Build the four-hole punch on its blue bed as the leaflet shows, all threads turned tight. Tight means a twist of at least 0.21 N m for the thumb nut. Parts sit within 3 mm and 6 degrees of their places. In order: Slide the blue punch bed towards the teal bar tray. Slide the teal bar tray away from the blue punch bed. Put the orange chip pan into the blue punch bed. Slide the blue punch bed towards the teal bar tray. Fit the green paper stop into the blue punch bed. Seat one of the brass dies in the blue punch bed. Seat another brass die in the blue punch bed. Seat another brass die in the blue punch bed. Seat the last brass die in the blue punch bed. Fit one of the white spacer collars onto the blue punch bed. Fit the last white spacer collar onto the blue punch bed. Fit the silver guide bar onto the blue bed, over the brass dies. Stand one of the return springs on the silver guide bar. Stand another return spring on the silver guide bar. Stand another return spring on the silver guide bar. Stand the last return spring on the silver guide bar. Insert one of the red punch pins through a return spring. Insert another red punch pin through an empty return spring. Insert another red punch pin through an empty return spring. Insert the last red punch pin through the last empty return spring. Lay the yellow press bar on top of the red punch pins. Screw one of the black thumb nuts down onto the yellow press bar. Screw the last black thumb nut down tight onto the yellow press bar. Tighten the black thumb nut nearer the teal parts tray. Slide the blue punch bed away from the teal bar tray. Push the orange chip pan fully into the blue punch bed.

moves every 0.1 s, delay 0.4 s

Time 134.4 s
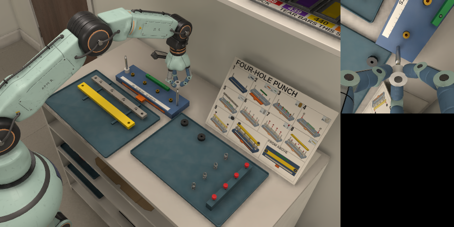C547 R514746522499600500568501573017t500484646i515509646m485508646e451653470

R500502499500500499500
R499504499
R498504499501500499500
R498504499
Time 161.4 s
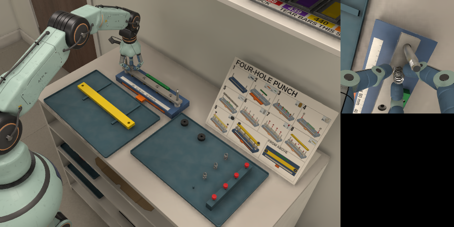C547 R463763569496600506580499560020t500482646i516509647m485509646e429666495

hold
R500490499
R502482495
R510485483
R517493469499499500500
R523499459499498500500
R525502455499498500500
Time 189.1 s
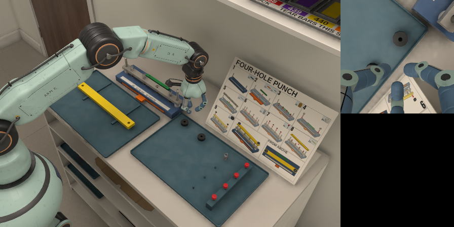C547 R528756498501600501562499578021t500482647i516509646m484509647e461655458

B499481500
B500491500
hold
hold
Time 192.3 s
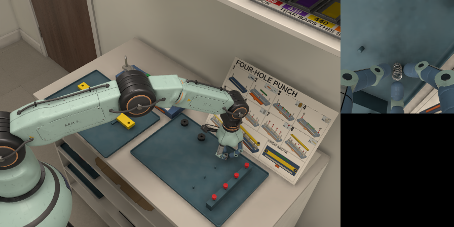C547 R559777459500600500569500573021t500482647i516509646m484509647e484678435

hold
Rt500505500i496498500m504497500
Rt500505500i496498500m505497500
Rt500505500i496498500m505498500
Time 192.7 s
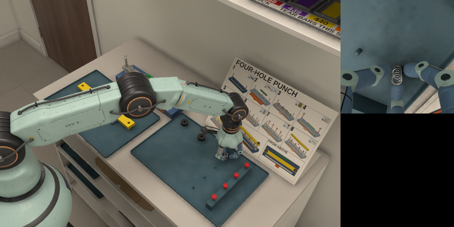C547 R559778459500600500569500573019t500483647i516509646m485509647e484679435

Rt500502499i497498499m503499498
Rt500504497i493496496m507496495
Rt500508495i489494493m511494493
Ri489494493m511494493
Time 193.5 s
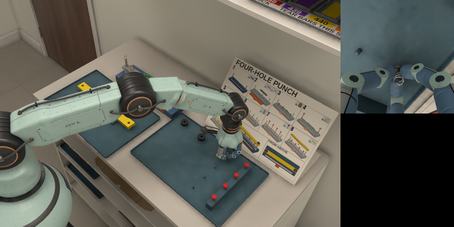C547 R559778459500600500569500573008t500488646i511506646m489506646e484679435

R489477511
R480481521
R473484529
R467485535
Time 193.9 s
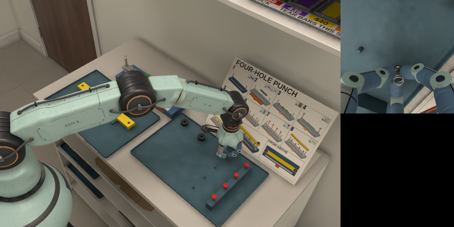C547 R559774459500600500569500573008t500488646i511506646m489505646e484677434

R465486536
R466486535
R465486536
R466487535
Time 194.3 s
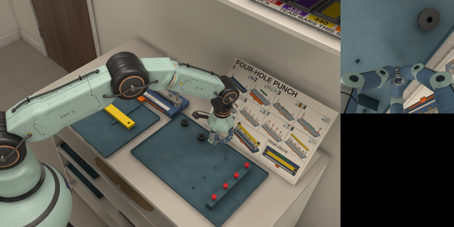C547 R549766469500600500569500573008t500488646i511506646m489505646e479665439

R466486536
R466487536
R467488536
R467489537
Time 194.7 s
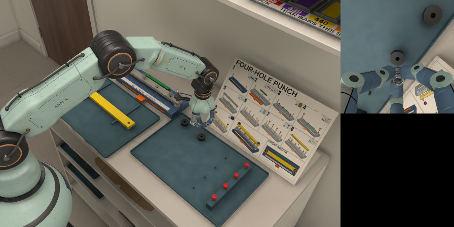C547 R532759487501600500569500573008t500488646i511506646m489505646e468651449

R467491539
R468492539
R469494541
R471495542
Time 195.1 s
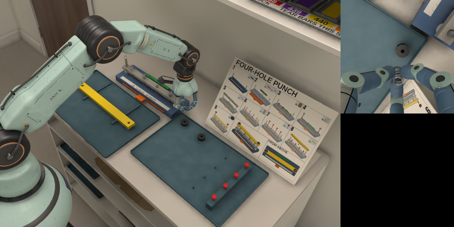C547 R518754501500600499569500573008t500488646i511506646m489505646e461646455

R473498543
R475501545501500500500
R480505543
R485509539
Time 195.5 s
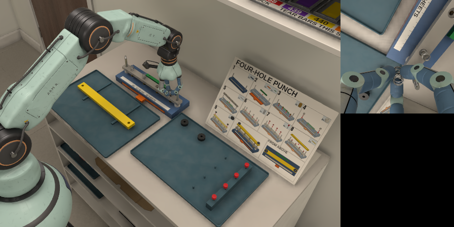C547 R502751521500600499569500573008t500488646i511506646m489505646e451646465

R491514525m510496495
R496516512
R500510504
hold
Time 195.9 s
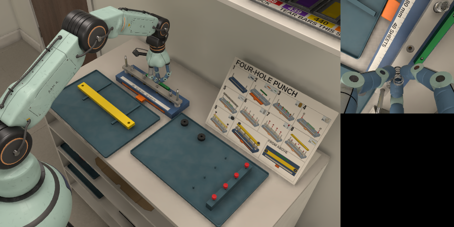C547 R493753539500600500569500573008t500488646i511506646m489505646e447655475

hold
hold
R499510498503500500500
R499518497505500500500
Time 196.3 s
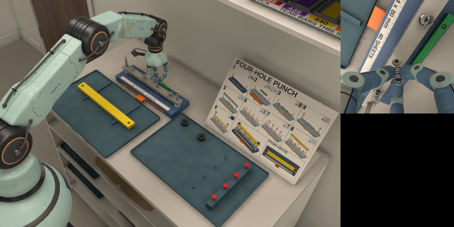C547 R492757543500600500569500573008t500489646i511506646m489506646e447660477

R500513498
R500504499
hold
R500500500
hold
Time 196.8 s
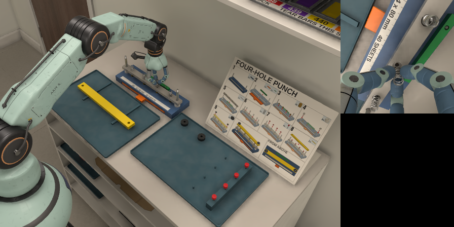C547 R492761542500600504569497573008t500489646i511506646m489506646e447659476

hold
R500500501
hold
hold
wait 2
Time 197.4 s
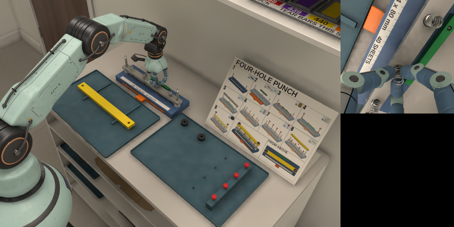C547 R492762542500600504569497573008t500489646i511506646m489506646e448659476

R500500499
hold
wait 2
R500501500
R500504500
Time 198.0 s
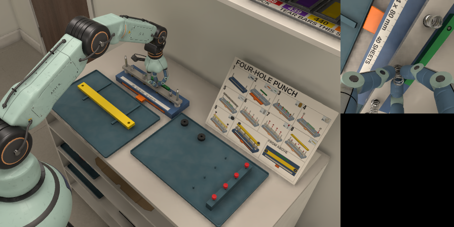C547 R492762542500600504569497573008t500489646i511506646m489506646e448659476

R500505500
R500503500
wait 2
Rt500505498i494496497m505498498
Rt500501500i499500500m501500500
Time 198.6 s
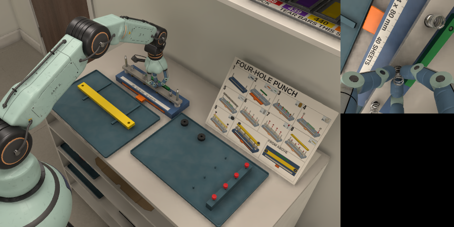C547 R492764542500600504569497573008t500489646i511506646m489506646e448660476

Rt500498500i502501500m498501500
Rt500496500i503502500m497502500
Rt500496499i503502499m497502499
Rt500496500
Ri501501500m498501500
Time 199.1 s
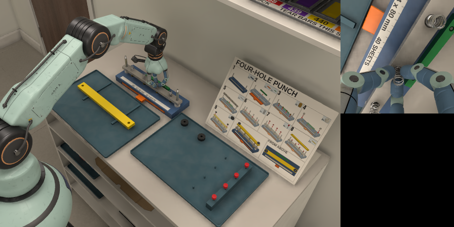C547 R492764542500600504569497573010t500488647i512507646m489506647e448660476

Ri501500501
Rt500499500m499501501
hold
hold
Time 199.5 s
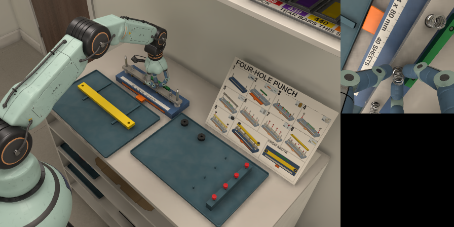C547 R492764542500600504569497573017t500484646i515509646m486508646e448660476

R500490499
R501481495t500499500i501501500
R505483481
R509491465
R513496455
R515498450
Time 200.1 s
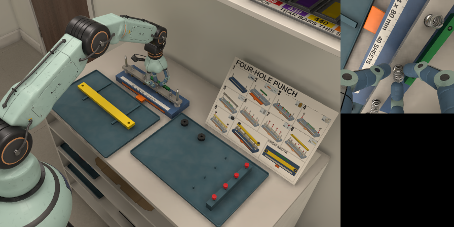C547 R492760541500600504569497573021t500482646i516509647m484509647e447657475

R516499449
R517499450499500500500
R518499450
R519499449498500501500
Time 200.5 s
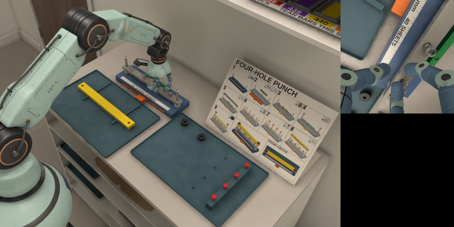C547 R497757525500600505569496572022t500481646i517510647m484509647e449648468

R520499450
R520500450
R520500450
R520501451499500500500
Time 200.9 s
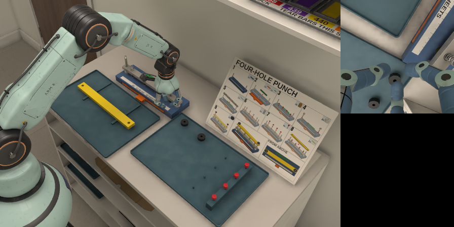C547 R505757503500600504569497572022t500481646i517510647m484509647e453640457

R521501451
R521501451
R520502451498500500500
R520503451
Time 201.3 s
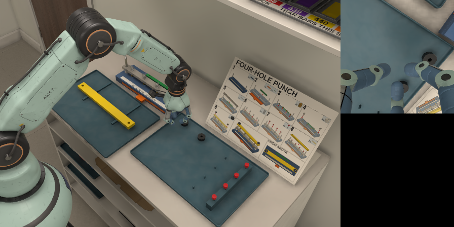C547 R514757481500600504569498573022t500481646i517510647m484509647e458636447

R521503450
R520502451
R520503451
R520503451
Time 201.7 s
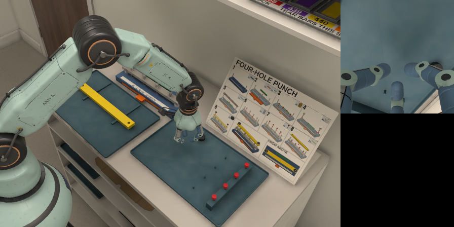C547 R523758459499600502569499573022t500481646i517510647m484509647e463635436

R521502450498500499500
R521501452
R519503453
R517504457499500500500
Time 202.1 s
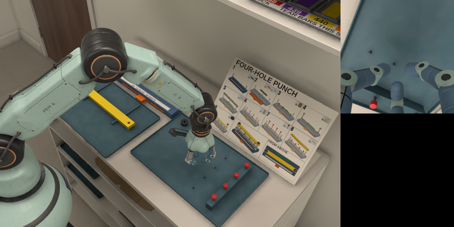C547 R532759437499600502569499573022t500481646i517510647m484509647e469637425

R511509473
R505513488
R502510496
hold
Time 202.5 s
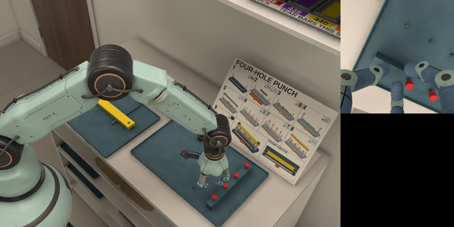C547 R542760414500600501569499573022t500481646i517510647m484509647e475642412

R500501500
hold
hold
hold
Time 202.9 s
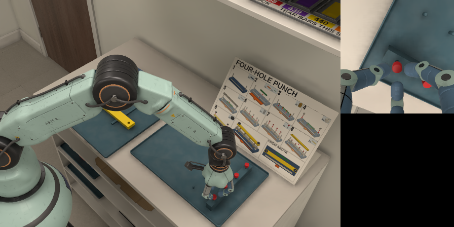C547 R544764410500600500569500573022t500481646i517510647m484509647e477645410

R500507501
R500514501
R501515500
R501512500
R500507500
R500502500
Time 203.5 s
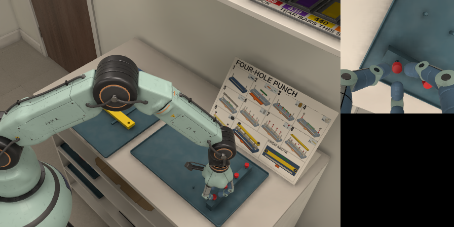C547 R544766411500600500569500573022t500481646i517510647m484509647e478647410

R500500500
Rt500504500i495497500m505497500
hold
Rt500504500i495497500m505497500
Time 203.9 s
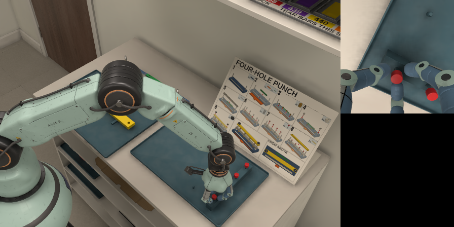C547 R544770411500600500569500573022t500481646i517510647m484509647e479650410

Rt500505500i495497499m505497499
Rt500502499i496498498m504498498
Rt500507496i490494494m510494494
Rt500511494i484491490m516491490
Rt500512494i484491490m516491490
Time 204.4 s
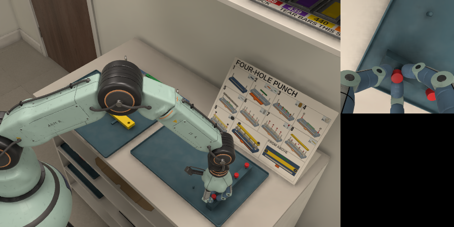C547 R544770411500600500569500573013t500485647i513507647m488507647e479650410

Rt500512494m516491490
hold
hold
R500487500
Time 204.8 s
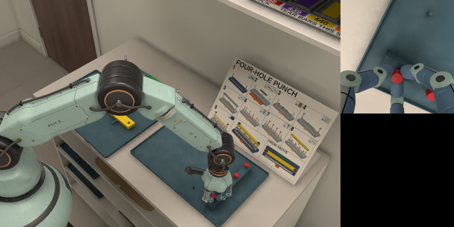C547 R544770411500600500569500573010t500486646i511507646m489506646e479650410

R499475501
R496474507
R493478516
R487484530
R481490543
R479494549
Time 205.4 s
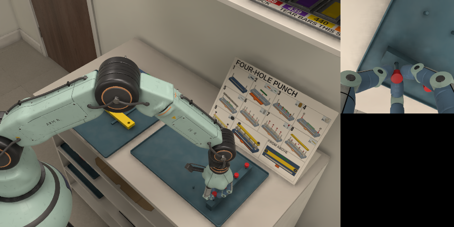C547 R544765411500600500569500573010t500486646i511507646m489506646e477646410

R478494551
R478494549
R478494549
R478494549
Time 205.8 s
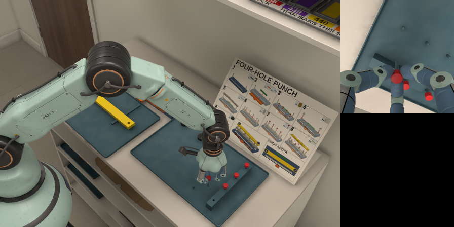C547 R537757426500600500569500573010t500486646i511507646m489506646e470637420

R478494548
R478493550
R479493549
R478494550
